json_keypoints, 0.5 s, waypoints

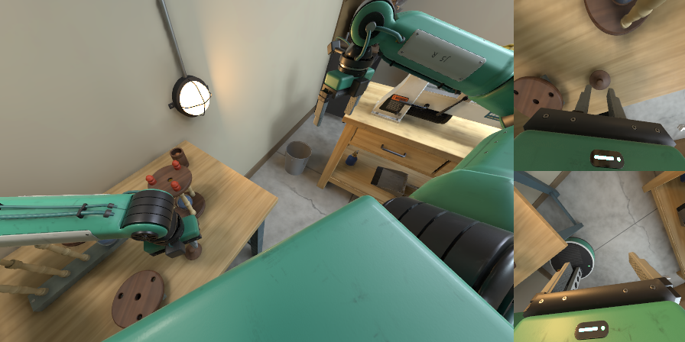R 408 -436 280, 0 0 -100, 0 -100 0, 110. L 330 73 66, 0 0 -100, -10 -100 0, 30. Base. Camera 122 -37 565, 56 -29 -78, -46 -89 0
{"right": {"points": [408.6, -436.6, 400.0, 408.3, -371.3, 280.1, 408.3, -501.3, 279.9]}, "left": {"points": [329.9, 72.6, 185.6, 327.9, 47.6, 65.6, 332.8, 97.8, 65.6]}, "base": [0.0, 0.0, 0.000]}

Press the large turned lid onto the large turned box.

{"right": {"points": [408.2, -436.4, 400.3, 408.0, -371.3, 280.3, 408.1, -501.3, 280.2]}, "left": {"points": [330.3, 72.6, 176.0, 328.5, 47.3, 56.1, 333.3, 97.5, 56.0]}, "base": [-0.1, 0.0, 0.000]}
